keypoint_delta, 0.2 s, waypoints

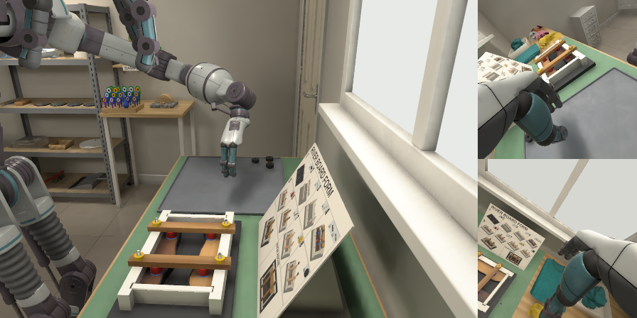R -180 28 422, 0 100 0, 100 0 -5, 119, tips 21 -14 152, 30 130 154, 6 130 155. L -30 442 1052, 0 100 0, 13 0 99, 41, tips 22 -27 153, 33 -89 155, 9 -88 154. Base. Camera 561, 0 36 93, 100 1 0

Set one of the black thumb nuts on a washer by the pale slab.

R500500500500500500500501500t500500500 L531506546494500497504500505t500499500i500500500m500500500 B500500500
